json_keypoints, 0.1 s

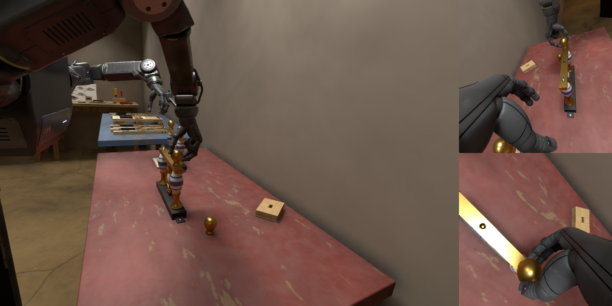R 419 -12 191, -51 -11 -85, 83 19 -53, 29, tips 12 16 104, 20 58 106, 5 57 105, -8 35 47, -18 36 43. L 370 351 277, -22 -20 -95, -66 75 0, 58, tips 12 -4 104, 20 -74 105, 5 -74 105, -8 -34 56, -18 -33 50. Camera 336 -674 386, 33 91 -27, 94 -32 7
{"right": {"points": [480.7, 1.0, 293.0, 398.5, -16.2, 203.8, 439.3, -7.0, 178.0], "thumb": [12.4, 15.8, 104.1], "index": [20.0, 57.5, 105.6], "middle": [5.5, 57.4, 105.3], "ring": [-8.0, 35.2, 46.9], "little": [-18.4, 35.6, 42.6]}, "left": {"points": [396.5, 375.5, 391.5, 344.1, 380.3, 276.8, 395.8, 322.1, 277.2], "thumb": [12.4, -3.9, 104.1], "index": [19.5, -74.3, 105.5], "middle": [4.9, -74.5, 105.0], "ring": [-8.3, -33.7, 55.5], "little": [-17.9, -33.0, 50.3]}}

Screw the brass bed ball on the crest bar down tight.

{"right": {"points": [475.8, -37.8, 293.3, 403.8, -8.6, 200.3, 431.0, -19.2, 182.3], "thumb": [15.6, 30.7, 101.1], "index": [19.2, 48.4, 102.6], "middle": [5.2, 48.5, 102.1], "ring": [-8.1, 34.4, 47.5], "little": [-18.2, 35.6, 42.6]}, "left": {"points": [396.2, 375.8, 391.4, 343.7, 380.7, 276.7, 395.7, 322.1, 277.2], "thumb": [12.6, -3.9, 104.1], "index": [19.5, -74.1, 105.5], "middle": [4.3, -74.0, 105.2], "ring": [-8.4, -33.8, 54.8], "little": [-17.5, -32.2, 50.4]}}
